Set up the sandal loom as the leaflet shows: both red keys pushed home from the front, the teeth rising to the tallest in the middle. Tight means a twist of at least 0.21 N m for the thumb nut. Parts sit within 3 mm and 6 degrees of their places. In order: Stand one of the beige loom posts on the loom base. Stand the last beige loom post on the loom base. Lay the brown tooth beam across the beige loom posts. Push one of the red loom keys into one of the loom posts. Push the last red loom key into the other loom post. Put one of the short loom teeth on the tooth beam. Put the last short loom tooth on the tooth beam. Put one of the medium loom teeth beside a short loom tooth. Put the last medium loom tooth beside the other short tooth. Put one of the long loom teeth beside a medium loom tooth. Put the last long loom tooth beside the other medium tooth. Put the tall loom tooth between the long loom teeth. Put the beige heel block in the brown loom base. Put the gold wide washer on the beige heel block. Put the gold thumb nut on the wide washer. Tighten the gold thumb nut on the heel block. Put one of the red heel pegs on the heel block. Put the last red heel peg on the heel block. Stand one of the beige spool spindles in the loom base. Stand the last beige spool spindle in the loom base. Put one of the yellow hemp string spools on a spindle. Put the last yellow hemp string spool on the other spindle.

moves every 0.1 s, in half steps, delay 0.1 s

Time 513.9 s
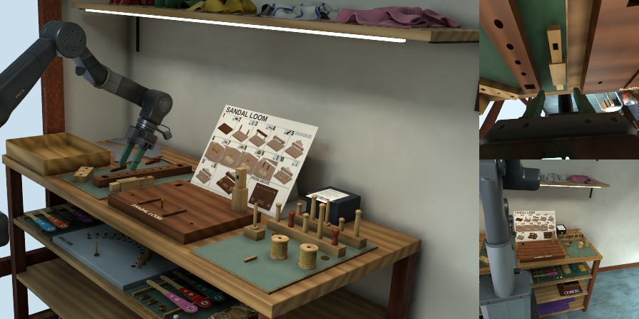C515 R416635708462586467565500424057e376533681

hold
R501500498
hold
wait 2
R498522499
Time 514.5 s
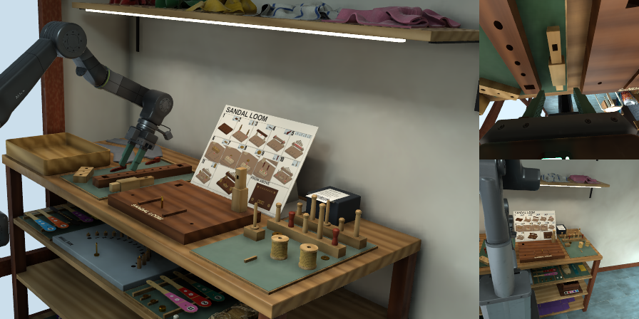C515 R416635708462586467565500424057e376533681

R500546500
R502558501502502501500
R500554500
R500544497
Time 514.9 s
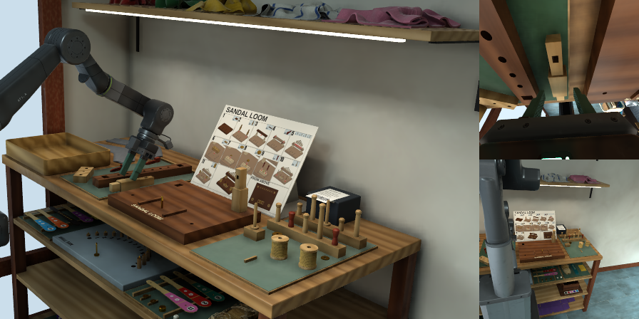C515 R417644709461586468565501424057e378538683

R498530499
R500518500
R498508499501500498460
R500504497501500498460
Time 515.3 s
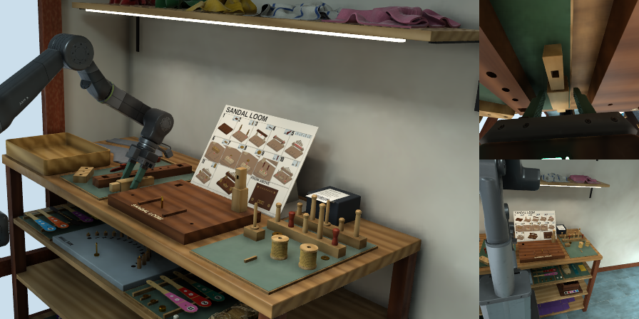C515 R417651709461586468565501424057e380542685

R498502499500500500460
hold
hold
R500498497500500500460
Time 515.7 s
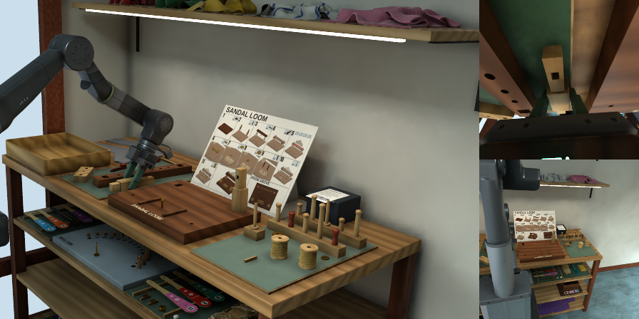C515 R417651709461586468565501424034e380542685

hold
hold
R498498499
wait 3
R500484500504500501500
R500468500510498503500
R507462500524496511500
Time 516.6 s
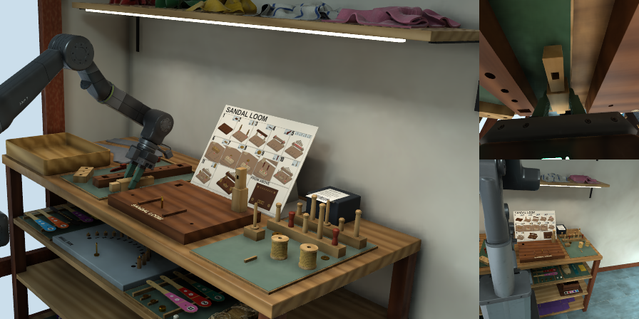C515 R417650709461587469565502424034e380541685

R513468502538494516500
R521472506550492517500
R522472507556492515500
R524474508560494510500
